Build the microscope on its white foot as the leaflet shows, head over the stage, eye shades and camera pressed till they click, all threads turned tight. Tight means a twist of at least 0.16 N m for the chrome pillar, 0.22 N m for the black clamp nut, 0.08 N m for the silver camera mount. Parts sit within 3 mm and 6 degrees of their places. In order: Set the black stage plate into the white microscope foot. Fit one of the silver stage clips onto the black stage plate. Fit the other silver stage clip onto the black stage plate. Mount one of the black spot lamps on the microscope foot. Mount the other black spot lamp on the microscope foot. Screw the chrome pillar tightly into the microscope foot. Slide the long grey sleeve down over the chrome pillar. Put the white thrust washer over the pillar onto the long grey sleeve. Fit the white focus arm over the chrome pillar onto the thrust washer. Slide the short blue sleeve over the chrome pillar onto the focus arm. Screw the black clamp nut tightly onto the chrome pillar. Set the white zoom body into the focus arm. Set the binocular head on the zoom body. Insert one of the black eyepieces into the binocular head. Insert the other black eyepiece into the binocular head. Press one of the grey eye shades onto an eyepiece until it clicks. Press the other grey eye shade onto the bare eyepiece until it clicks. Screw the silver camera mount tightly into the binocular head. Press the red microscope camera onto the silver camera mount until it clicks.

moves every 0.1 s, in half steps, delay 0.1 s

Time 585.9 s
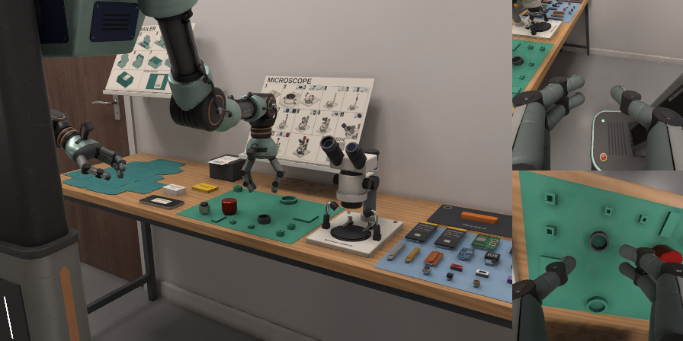C515 R505601583500600501407500536050t500466646i512533647m488533647e472532512 L409577547577547457452501413030t500524645i512477646m488477646e321527510

hold
hold
hold
R499514494 L499498494
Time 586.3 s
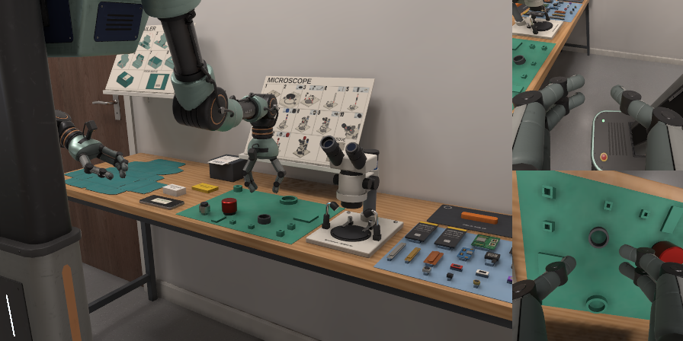C515 R505602584500600500407500536050t500466646i512533647m488533647e472532513 L410578549577547457451500413030t500524645i512477646m488477646e322527511

R500534498
R500550500
R500554500
R498546496
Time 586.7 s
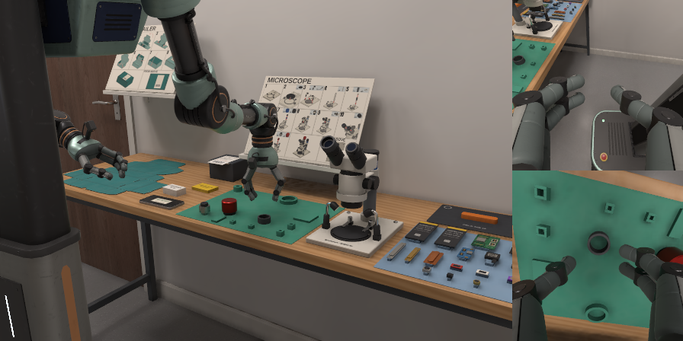C515 R505609584500600500407500536050t500466646i512533647m488533647e473531514 L410578549577547457451500413030t500524645i512477646m488477646e322527511

R499534494
R498516496
hold
hold
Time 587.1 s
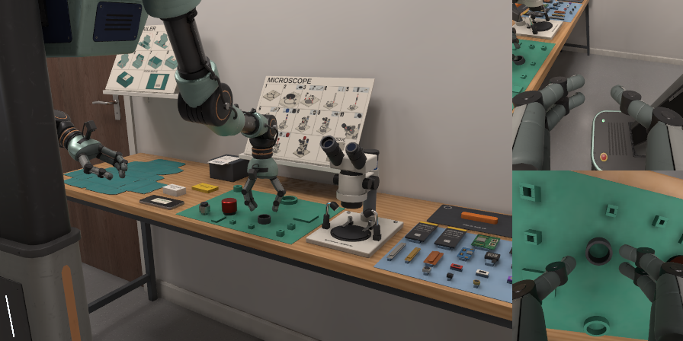C515 R505616584500600500407500536050t500466646i512533647m488533647e475530515 L410578549577547457452500413030t500524645i512477646m488477646e322527511

hold
hold
R500518500
R500536502 L500498498
R500540502
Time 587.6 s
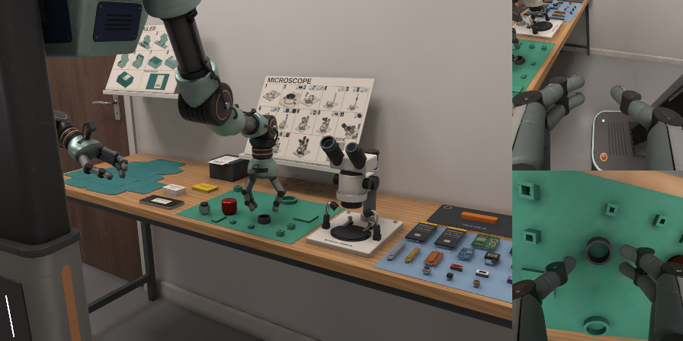C515 R505617584500600500407500536050t500466646i512533647m488533647e475530516 L410578549577547457451500413030t500524645i512477646m488477646e322527511

R500534500
R500520498
hold
R500498498
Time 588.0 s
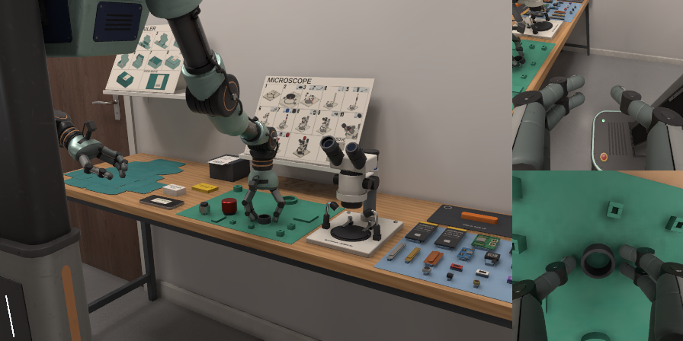C515 R505625584500600500407500536050t500466646i512533647m488533647e479526521 L410578549577547457452500413030t500524645i512477646m488477646e322527511

R500498498500498500500
R500498498
hold
Rt500504500i500495500m500495500
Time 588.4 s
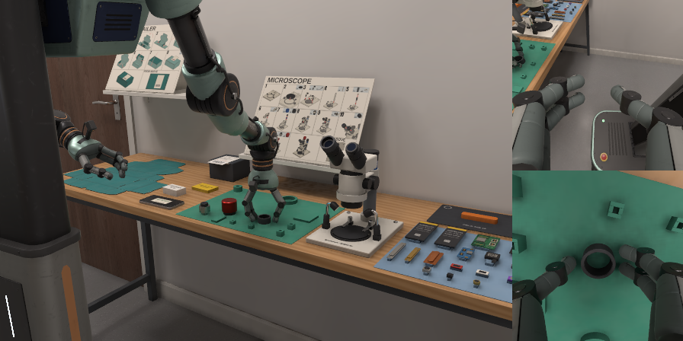C515 R505625584500600500406500535050t500466646i512533647m488533647e479526521 L410578549577547457451500413030t500524645i512477646m488477646e322527511

Rt500505500m500494500
Rt500505500i500494500
Rt500505500i500494500m500494500
Rt500505500i500494500m500494500
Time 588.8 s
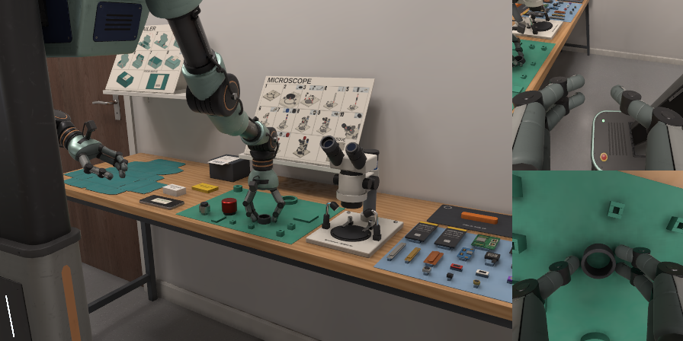C515 R505625584500600500406500535041t500470646i512528647m488528647e479526521 L410578549577547457451500413030t500524645i512477646m488477646e322527511

Rt500505500i500494500m500494500
Rt500505500i500494500m500494500
Rt500501499i500499499m500498499
Rt500515495i500489496m500488496
Rt500529487i500479491m500478491
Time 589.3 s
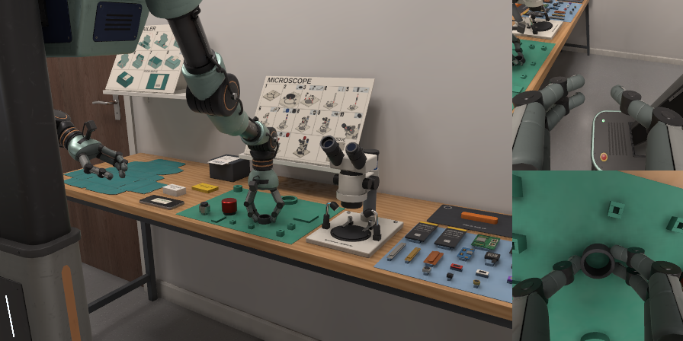C515 R505625584500600500406500535032t500474646i512523647m488523648e479526521 L410578549577547457451500413030t500524645i512477646m488477646e322527511

Rt500538480i500472487m500471487
Rt500536481i500472488
Rm500471487
Ri500471488
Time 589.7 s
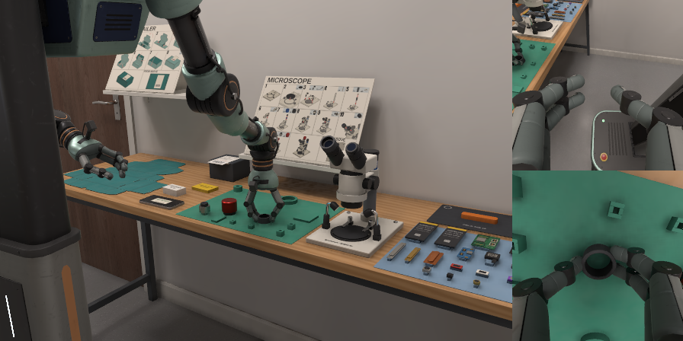C515 R505625584500600500406500535028t500477644i512522646m488522646e479526521 L410578549577547457451500413030t500524645i512477646m488477646e322527511

Rt500534482
R500496498
R505482492500500498500
R509466485502502498500
R514452475504502496500
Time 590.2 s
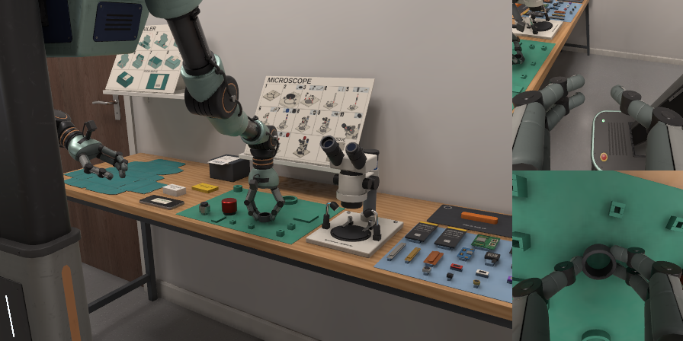C515 R506622584501600500406500535028t500477644i512522646m488522646e478527519 L410578549577547457451500413030t500524645i512477646m488477646e322527511

R519444470509504495500
R523436468513504493500
R527426468519506494500
R531416467523508492500
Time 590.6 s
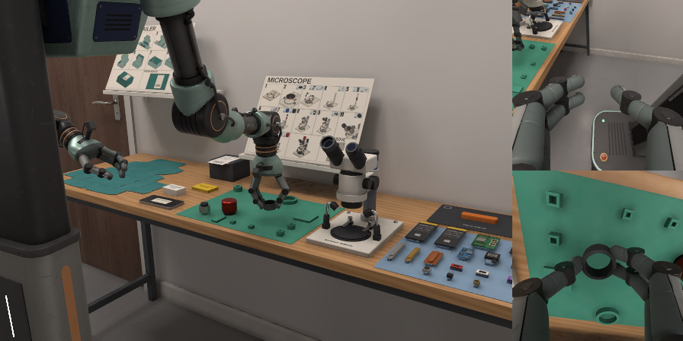C515 R510610578505600508407501538028t500477644i512522646m488522646e473535506 L410578549577547457451500413030t500524645i512477646m488477646e322527511

R536410463527510491500
R538408461527510491500
R542404462529510491500
R544404462529510489500
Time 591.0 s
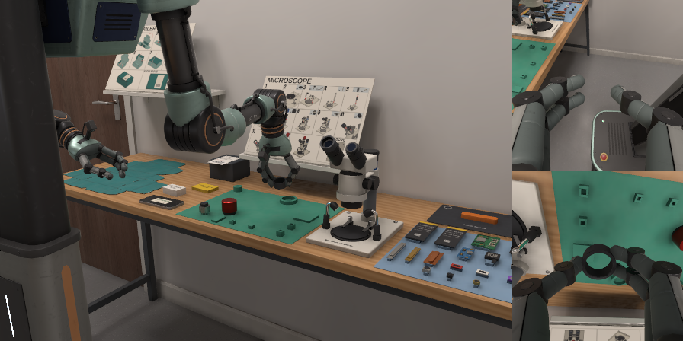C515 R518591571512596526410499544028t500477644i512522646m488522646e472539488 L410578549577547457451500413030t500524645i512477646m488477646e322527511

R544404460527510487500
R542408458527510487500
R540406456528510485500
R538408455528508485500
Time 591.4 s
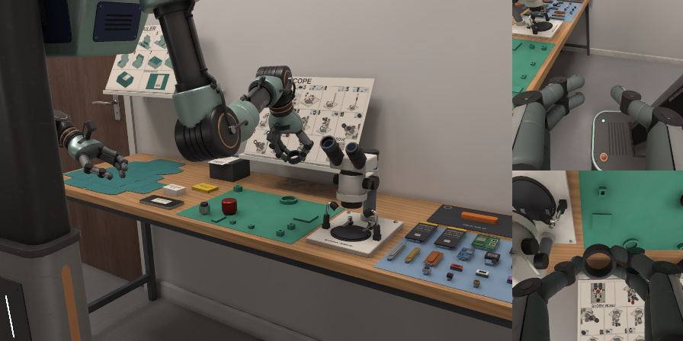C515 R527571563523587543414498550028t500477644i512522646m488522646e480539470 L410578549577547457451500413030t500524645i512477646m488477646e322527511

R538408455528508483500
R534416457528508483500
R528426460524508484500
R521442470519506488500
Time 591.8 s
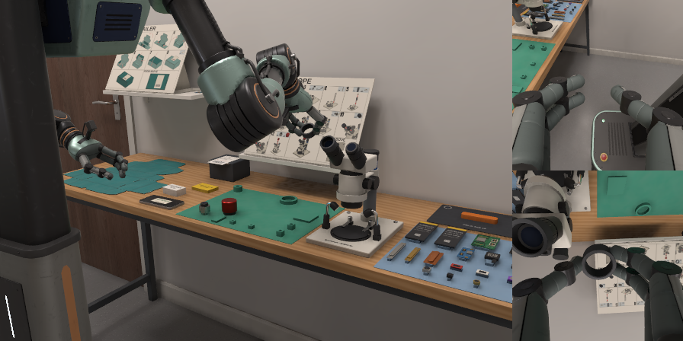C515 R535553554536574557417498555028t500477644i512522646m488522646e498527446 L410578549577547457451500413030t500524645i512477646m488477646e322527511

R516456477515504491500
R507476489
hold
hold
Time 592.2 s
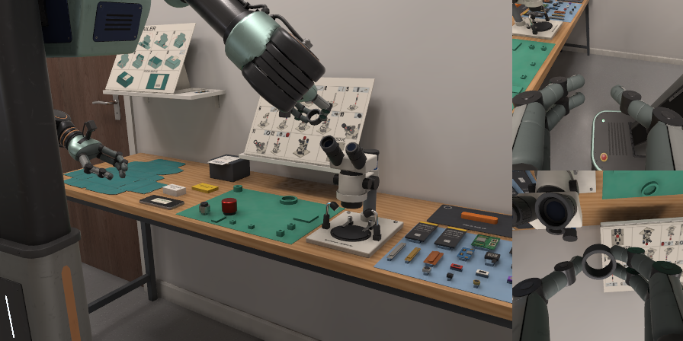C515 R538545551541567562418498557028t500477644i512522646m488522646e513509435 L410578549577547457451500413030t500524645i512477646m488477646e322527511

R500500500500500498500
hold
R498498498
hold
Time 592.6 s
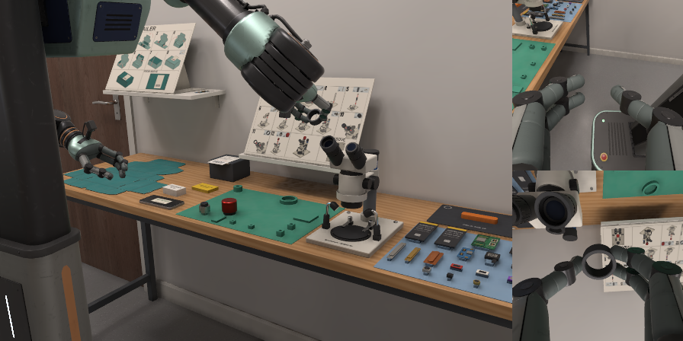C515 R538545551542566562418498557028t500477644i512522646m488522646e513509435 L410578549577547457451500413030t500524645i512477646m488477646e322527511

hold
B496493500
B487481500
B478468500
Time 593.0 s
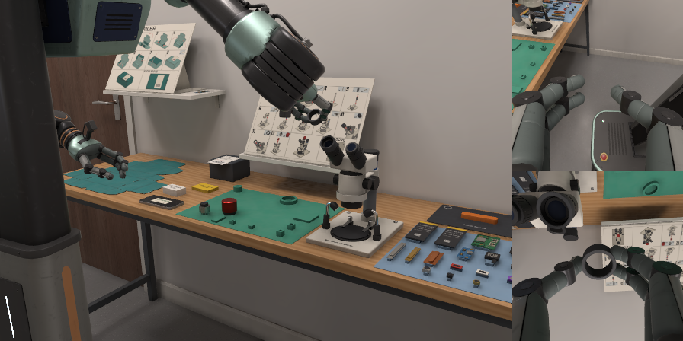C515 R539545550542567562418499557028t500477644i512522646m488522646e514509434 L411578548577546457451500413030t500524645i512477646m488477646e322527510

B473460500
B474461500
B479468500
B489483500
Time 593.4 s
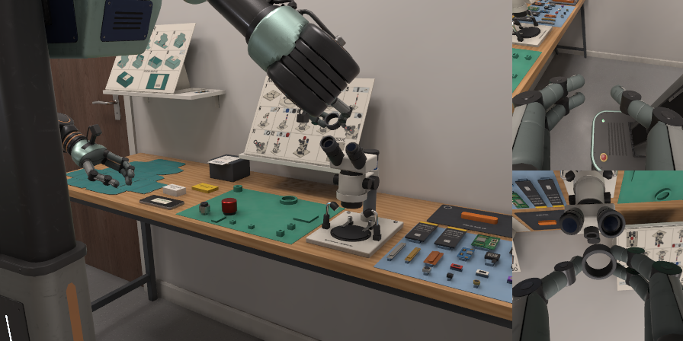C515 R548545530542566562418498557028t500477644i512522646m488522646e522508418 L420577528577547458452501413030t500524645i512477646m488477646e330527494

hold
hold
hold
hold
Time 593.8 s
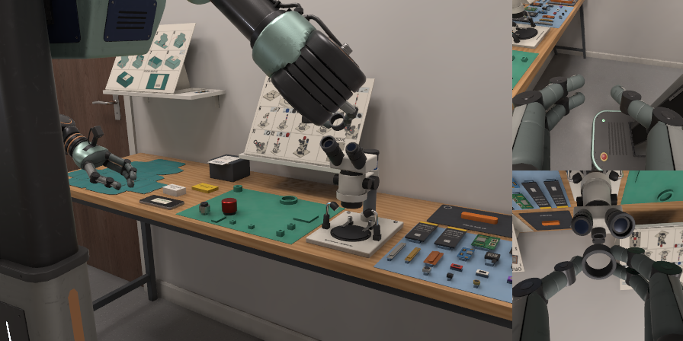C515 R549545530542566562418499557028t500477644i512522646m488522646e524510414 L420578529577547457452500413030t500524645i512477646m488477646e332527490

hold
hold
hold
hold
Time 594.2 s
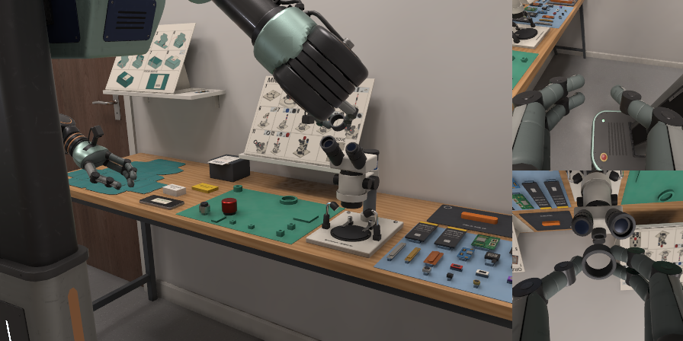C515 R550545529542566562418498557028t500477644i512522646m488522646e524509414 L421577527577547457451500413030t500524645i512477646m488477646e333527490

hold
hold
R504510496498500500500
R515524491498500502500
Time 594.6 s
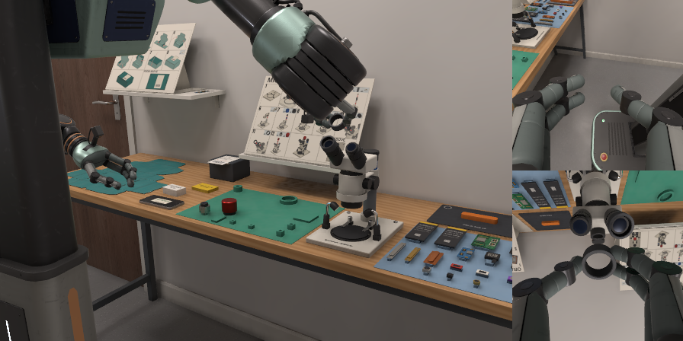C515 R549545530542566562418499557028t500477644i512522646m488522646e524509414 L421578528577547457452500413030t500524645i512477646m488477646e333527490

R521536490496500504500
R521540490494500503500
R517534494
R511526495498500502500t500534483i500471487m500470486
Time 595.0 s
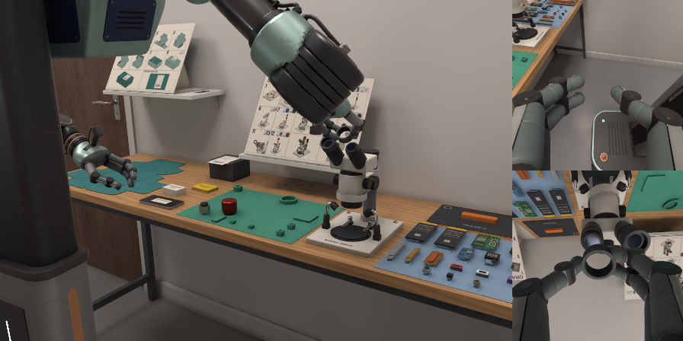C515 R554553528540569560418499557028t500477644i512522646m488522646e523510414 L421578528577547457452500413030t500524645i512477646m488477646e333527490

R504514496498500502500
hold
hold
R506504505498502498500
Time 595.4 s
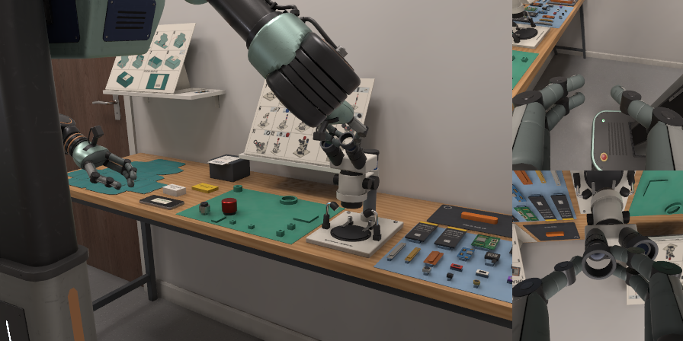C515 R555556527540570559418499557028t500477644i512522646m488522646e522511414 L421578528577547457452500413030t500524645i512477646m488477646e333527490

R509512511496504498500
R507514513
R505510511
R505508509
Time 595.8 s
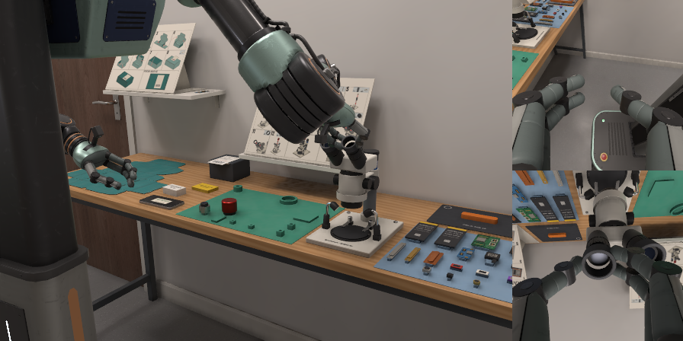C515 R557559529541571557419501558028t500477644i512522646m488522646e518517417 L421578528577547457452500413030t500524645i512477646m488477646e333527490

R503506506
R502504504
hold
hold
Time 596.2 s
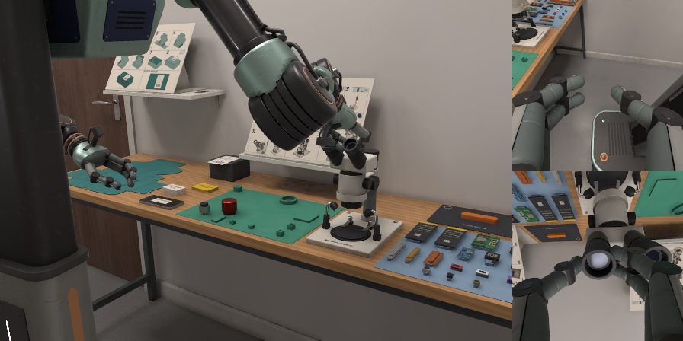C515 R557560531541571557419500558028t500477644i512522646m488522646e516520420 L421578528577547457452500413030t500524645i512477646m488477646e333527490

hold
R502502504
R503508508
R505512513
R507518515
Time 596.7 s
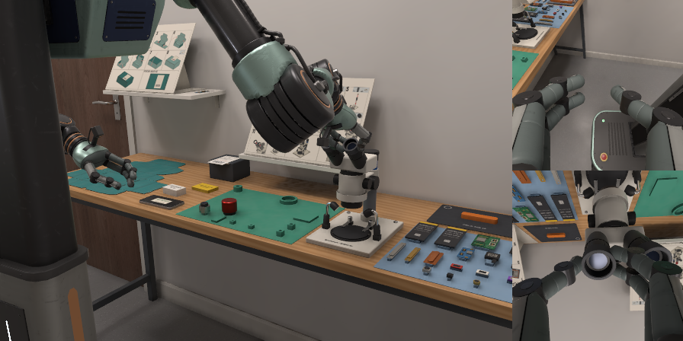C515 R558560531541571557419500558028t500477644i512521646m488522646e515521421 L421578527577547457451500413030t500524645i512477646m488477646e333527490

R508522519
R512526521t500535482i500473489m500472489
R512526521
hold
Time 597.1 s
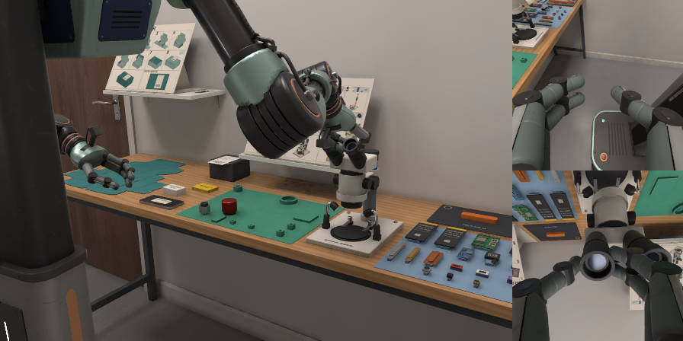C515 R558561532542570558419501558028t500475644i512520645m488520645e512524423 L420577526577547457451501413030t500524645i512477646m488477646e333527490

hold
hold
hold
R509518509
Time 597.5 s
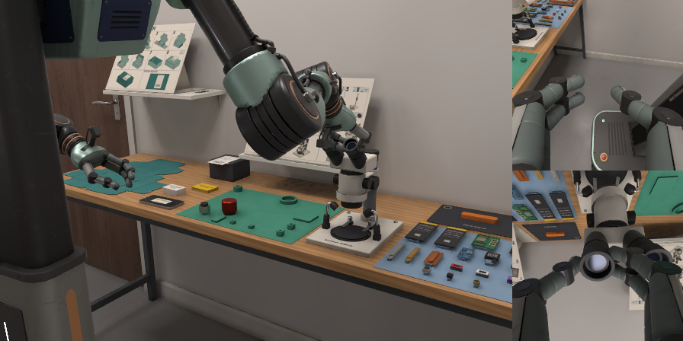C515 R558561532542570558419501558028t500475644i512520645m488520645e512524424 L420577526577547457451501413030t500524645i512477646m488477646e333528490

R508510503
R504502498498498502500
R501496492
R497492492
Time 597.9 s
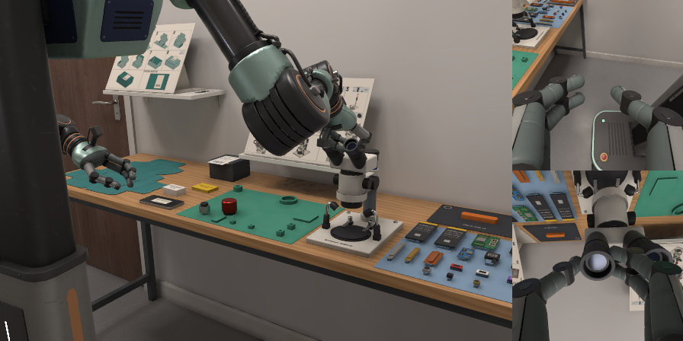C515 R558561532541571557418501558028t500476644i512520645m488521646e515522422 L421578528577547457452500412030t500524645i512477646m488477646e333528490

R495490491
R493490491i500472488m500471488
hold
hold
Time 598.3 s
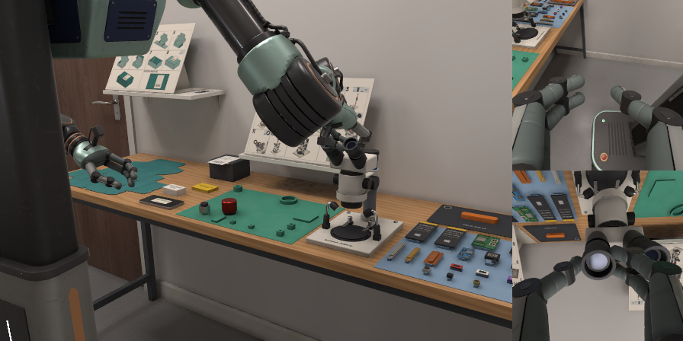C515 R557559530541571557418500557028t500476644i512521646m488522646e517518419 L421578528577547457452500413030t500524645i512477646m488477646e333527490

hold
hold
hold
R500500498
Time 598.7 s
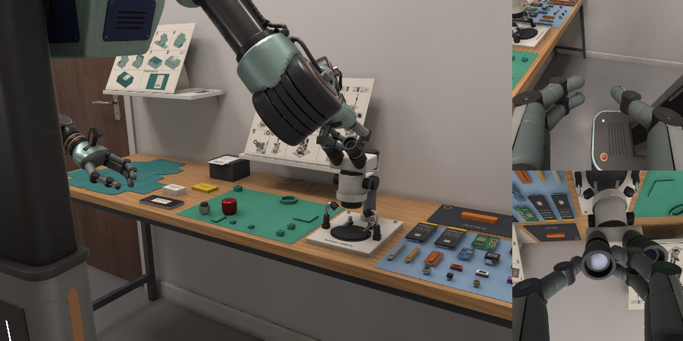C515 R557559530541571558418500557028t500476644i512521646m488522646e517518419 L421578528577547457452500413030t500524645i512477646m488477646e333527490

hold
R500500498
hold
hold
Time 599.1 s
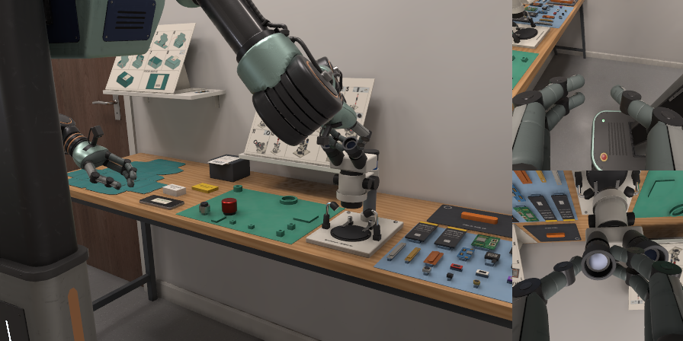C515 R557559530541571558418500557028t500476644i512521646m488522646e517518419 L421578528577547457452500413030t500524645i512477646m488477646e333527490

hold
R504504502
R506508505
hold
hold
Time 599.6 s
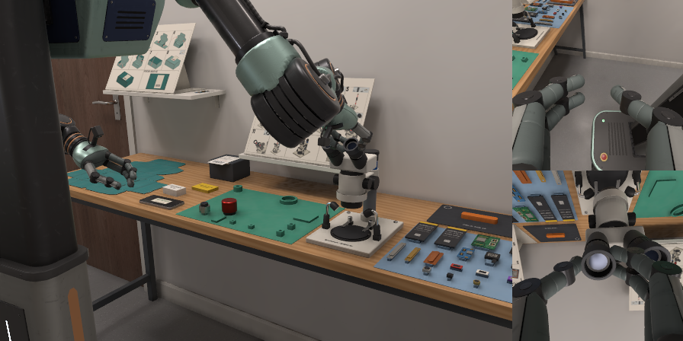C515 R558560531541571558418500557028t500476644i512521646m488522646e517519420 L421578528577547457452500413030t500524645i512477646m488477646e333527490

hold
Rt500527489i500478492m500477492
Rt500510497i500492498m500492498
Rt500499500i500501500m500501500
Rt500498500i500502500m500502500
R500500500t500497500i500503500m500503500
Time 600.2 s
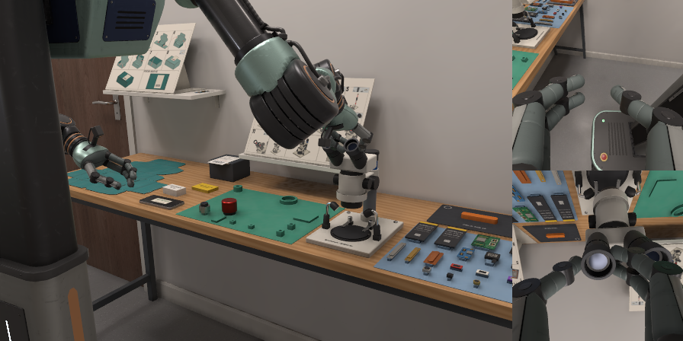C515 R558561531541571557418500557032t500475644i512523646m488523647e516520420 L421578528577547457452500413030t500524645i512477646m488477646e333527490

Rt500497500i500504500m500504500
Rt500495500i500507500m500507500
Rt500496501i500505500m500507500
Rt500498501m500507500
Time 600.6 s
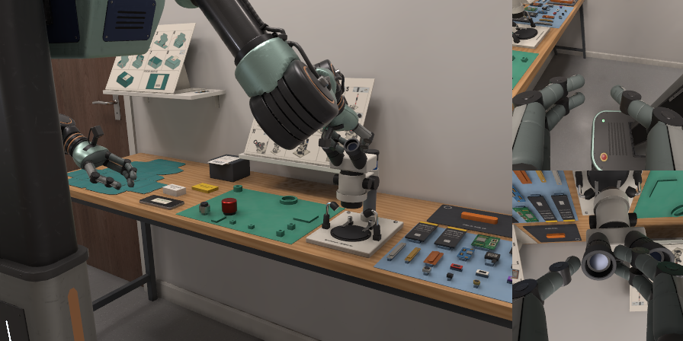C515 R558561531541571557418500557040t500470644i512528646m488527646e516520420 L421578528577547457451500413030t500524645i512477646m488477646e333527490

Rt500499501m500505500
Rm500504500
hold
R498498500
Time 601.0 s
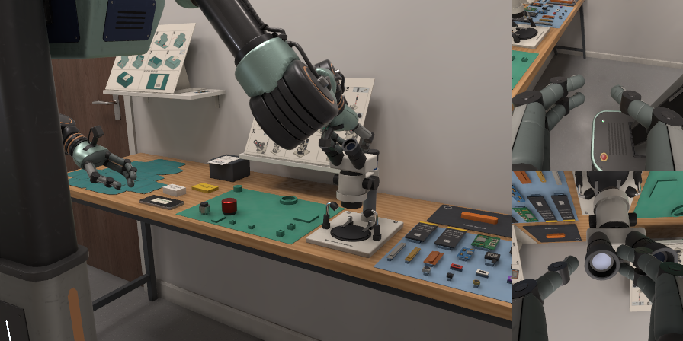C515 R558561531541571557418500557045t500469645i512530646m488532646e516520420 L421578528577547457452500413030t500524645i512477646m488477646e333527490

Rm500501500
hold
Rm500500501
Rm500499501
R498498500
Rm500499500
Rm500499500
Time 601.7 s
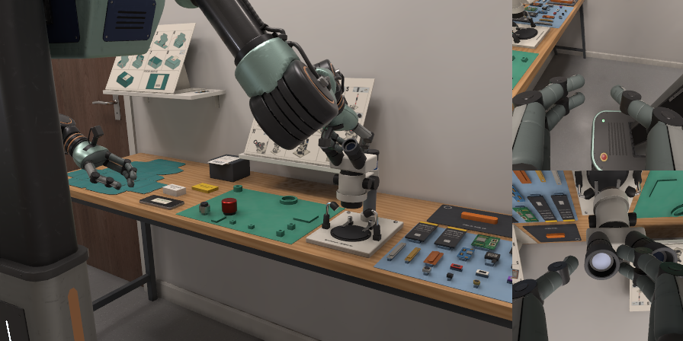C515 R558561531541571557418500557045t500469645i512530646m488532647e516520420 L421578528577547457452500413030t500524645i512477646m488477646e333527490

R498498500m500499500
hold
hold
R491488491m500499499
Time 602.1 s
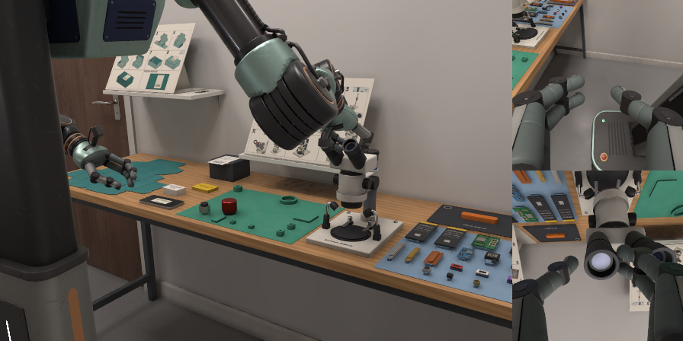C515 R558561531541571557418500557045t500469646i512530646m488531647e516520420 L421578528577547457452500413030t500524645i512477646m488477646e333527490

R486474483
R484460478m500499500
R486454481
R489460487
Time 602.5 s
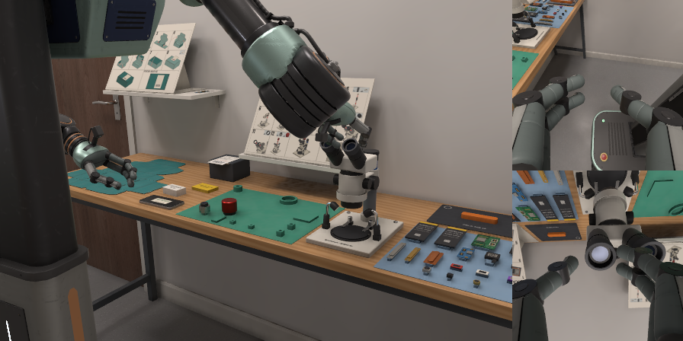C515 R556556528541571557418501558044t500469646i512530646m488530646e521513416 L421578528577547457451500413030t500524645i512477646m488477646e333527490

R491468491
R494482495
hold
hold
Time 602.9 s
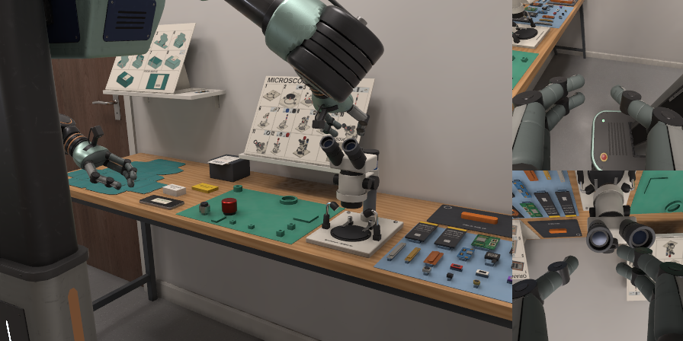C515 R555550526541571557418501558044t500469646i512530646m488530647e530502413 L421578528577547457452500413030t500524645i512477646m488477646e333527490

hold
B501506500
B502517500
B504530500
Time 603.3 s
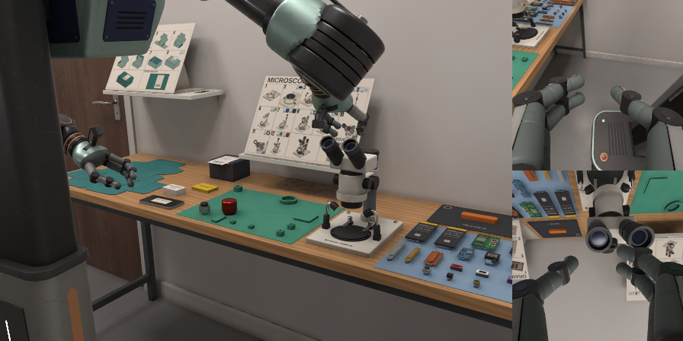C515 R554550526541571557418500558044t500469646i512530646m488530647e529502414 L421577528577547457452500413030t500524645i512477646m488477646e332527490

B505542500
B506551500
B507560501
B508563501
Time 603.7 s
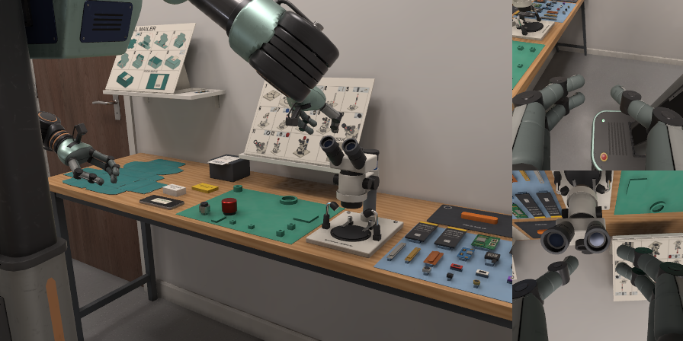C515 R538549538541571557418500557044t500469646i512530646m488530647e515503423 L405578539577547457452500413030t500524645i512477646m488477646e319527500

B509566500
B509565500
B508563500
B507558500
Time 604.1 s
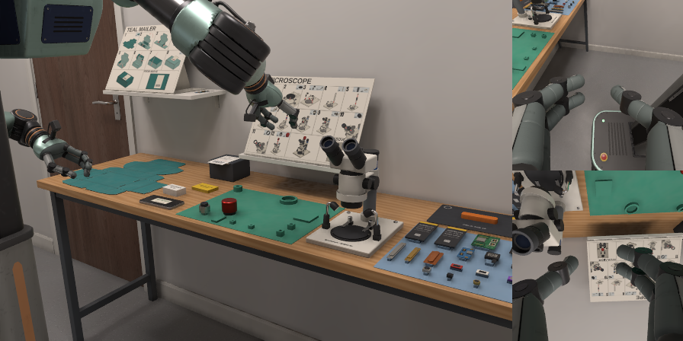C515 R516550555541571557418501557044t500469646i512530646m488530647e494502440 L382578556577547457452500412030t500524645i512477646m488477646e297527516

B506551500
B506543501
B504531501
B502518500
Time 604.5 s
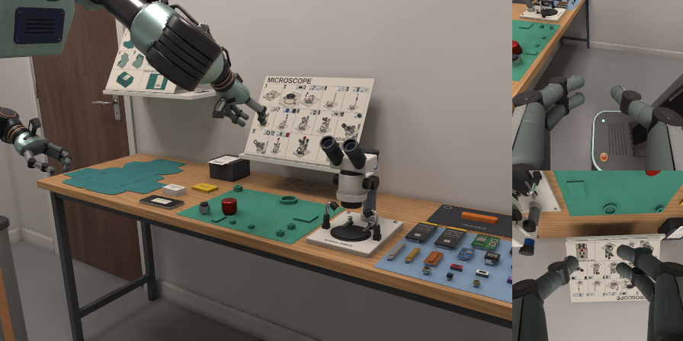C515 R497549568541571557418501557044t500469646i512530646m488530647e475502453 L364578569578546457452500412030t500524645i512477646m488477646e278527529

B501507500
hold
hold
hold
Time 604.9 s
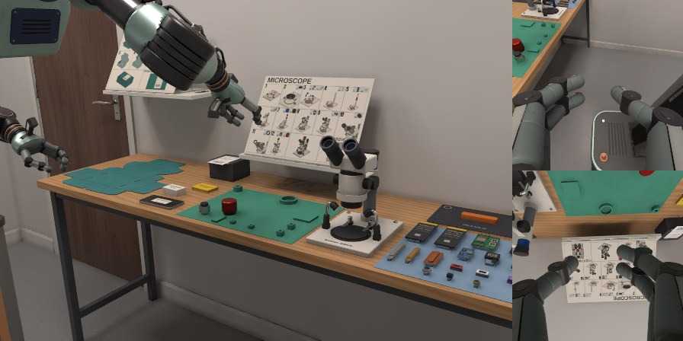C515 R496550569541571557418501557044t500469646i512530646m488530647e472502456 L363578570578547458452500412030t500524645i512477646m488477646e275527532

hold
hold
hold
hold
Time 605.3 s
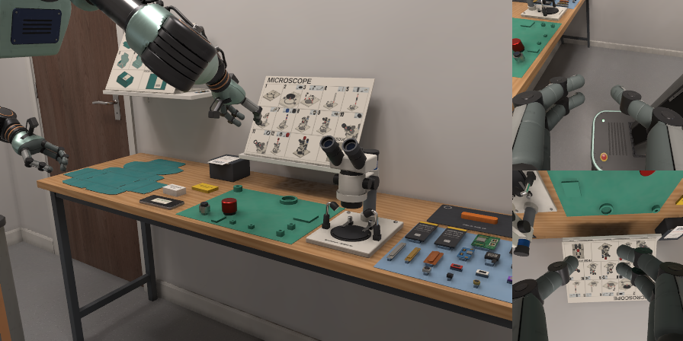C515 R496549569541571557418501557044t500469646i512530646m488530647e472502456 L363578570578547457452500412030t500524645i512477646m488477646e275527532

hold
hold
R498500500
R491512507496498502500
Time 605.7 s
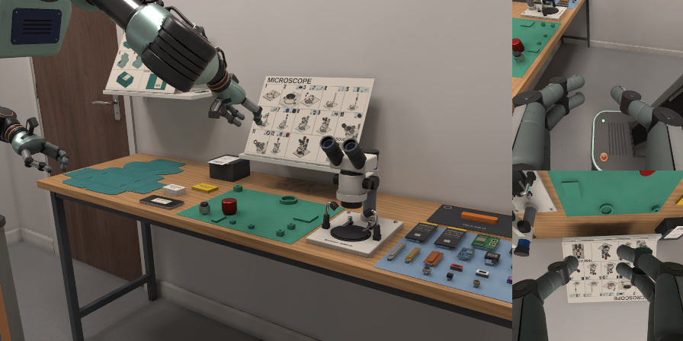C515 R496550569541571557418500557044t500469646i512530646m488530647e472502456 L363578570577547458452500412030t500524645i512477646m488477646e275527532

R482526516491498505500
R471540527485496509500
R464552537481494512500
R460562542479492514500
